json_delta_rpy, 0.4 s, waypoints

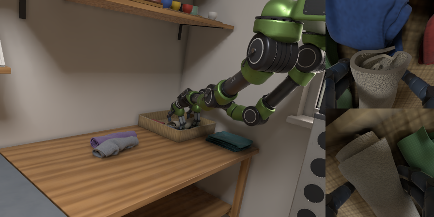R 725 -332 33, 14 0 -99, -92 38 -13, 54, tips 0 -36 146, 12 35 146, -12 35 147. L 726 -178 33, 14 -19 -97, 99 3 14, 54, tips 0 36 146, 12 -35 147, -12 -35 147. Base. Camera -291 1149 533, 63 -74 -23, -73 -67 13

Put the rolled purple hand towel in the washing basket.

{"right": {"position": {"x": 3.4, "y": -0.2, "z": 2.4}, "grip": 0.55, "thumb": {"thumb_x": 0.0, "thumb_y": -8.9, "thumb_z": 0.0}, "index": {"index_x": 0.0, "index_y": 8.8, "index_z": 0.0}, "middle": {"middle_x": 0.0, "middle_y": 8.8, "middle_z": 0.0}}, "left": {"position": {"x": 2.9, "y": 0.1, "z": 1.5}, "grip": 0.54, "thumb": {"thumb_x": 0.0, "thumb_y": 8.4, "thumb_z": 0.0}, "index": {"index_x": 0.0, "index_y": -8.8, "index_z": 0.0}, "middle": {"middle_x": 0.0, "middle_y": -8.7, "middle_z": 0.0}}}
